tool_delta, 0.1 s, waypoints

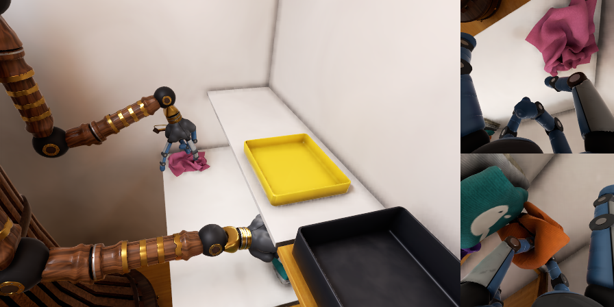R 231 655 482, 94 24 25, 23 -97 7, 7, tips 0 -12 179, 142 0 161, 3 15 180, -146 0 158. L -156 685 923, 29 96 3, -55 14 82, 50, tips 0 35 179, 139 0 161, 0 -35 179, 26 0 113. Camera 1615, 2 59 81, 100 -3 0

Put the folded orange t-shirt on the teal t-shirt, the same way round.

R500492502500500500493t500506497i505500495m497491496r499500499 L500500500500500499499t500500501i500500499m500500500r499500500
